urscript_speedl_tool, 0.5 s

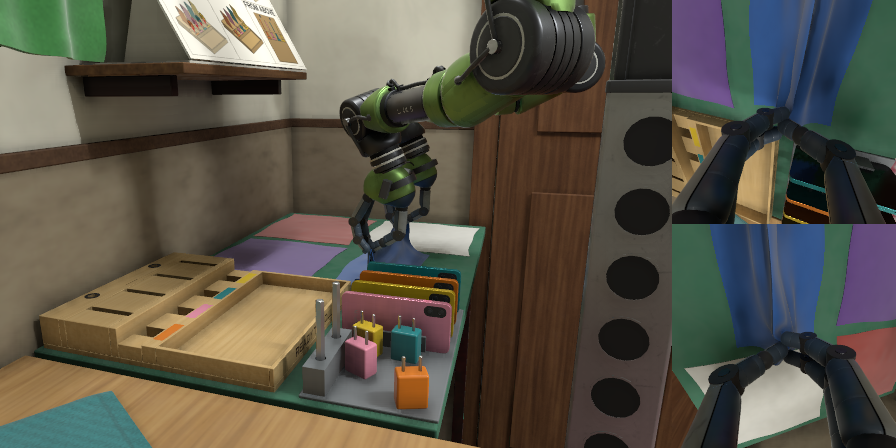R 136 271 1080, -24 97 8, -92 -25 31, 0, tips 0 -5 141, 12 5 144, -12 5 144. L 64 272 897, -24 97 8, 92 26 -31, 0, tips 0 2 141, 12 -2 147, -12 -8 143. Base. Camera 350, 0 25 97, 100 1 0

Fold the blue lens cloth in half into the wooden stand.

speedl(in_tool([0.001, 0.019, -0.027, -0.10, 0.00, 0.00]), a=5) # right
rq_move(255) # right
set_thumb([0.000, 0.000, 0.000]) # right
set_index([0.000, 0.000, 0.000]) # right
set_middle([0.000, 0.000, 0.000]) # right
speedl(in_tool([0.000, -0.017, -0.026, 0.10, 0.00, 0.00]), a=5) # left
rq_move(255) # left
set_thumb([0.000, -0.002, -0.001]) # left
set_index([0.000, 0.000, 0.000]) # left
set_middle([0.000, 0.002, 0.000]) # left
set_base([0.000, 0.000, 0.000])
